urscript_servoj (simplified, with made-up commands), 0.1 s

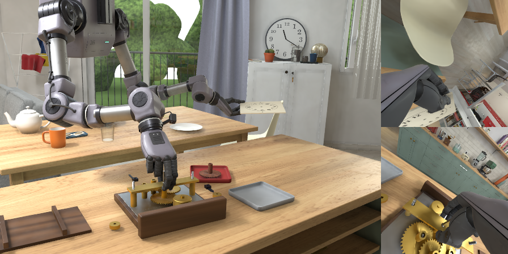R joints 13 27 87 0 -75 48, 518 -527 926, 0 0 -100, 66 -75 0, 27, tips 15 25 124, 22 67 126, 5 67 125, -12 42 56, -28 40 52. L joints 11 10 96 155 50 38, 626 349 998, 86 46 22, -19 -11 97, 0, tips 15 -40 124, 21 -52 125, 5 -53 125, -11 -54 121, -29 -53 108. Torso joints 537. Base. Camera 797 -1425 1301, -22 95 -23, 97 24 2
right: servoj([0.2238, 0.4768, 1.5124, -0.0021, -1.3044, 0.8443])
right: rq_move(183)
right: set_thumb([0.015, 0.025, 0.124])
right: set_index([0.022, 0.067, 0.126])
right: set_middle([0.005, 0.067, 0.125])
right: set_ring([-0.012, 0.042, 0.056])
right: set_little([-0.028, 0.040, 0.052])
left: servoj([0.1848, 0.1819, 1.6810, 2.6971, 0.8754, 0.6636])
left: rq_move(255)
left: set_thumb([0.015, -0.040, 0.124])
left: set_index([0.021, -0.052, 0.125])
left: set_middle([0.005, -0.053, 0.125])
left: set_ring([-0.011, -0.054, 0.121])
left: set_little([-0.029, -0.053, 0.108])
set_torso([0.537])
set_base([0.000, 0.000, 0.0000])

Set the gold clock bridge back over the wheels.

right: servoj([0.2230, 0.4769, 1.5128, -0.0015, -1.3038, 0.8447])
right: rq_move(219)
right: set_thumb([0.015, 0.027, 0.124])
right: set_index([0.022, 0.066, 0.125])
right: set_ring([-0.012, 0.043, 0.056])
right: set_little([-0.028, 0.041, 0.051])
left: servoj([0.1849, 0.1828, 1.6807, 2.6982, 0.8713, 0.6695])
left: set_thumb([0.026, -0.088, 0.089])
left: set_index([0.018, -0.023, 0.108])
left: set_middle([0.005, -0.040, 0.118])
left: set_ring([-0.011, -0.047, 0.118])
left: set_little([-0.031, -0.051, 0.107])
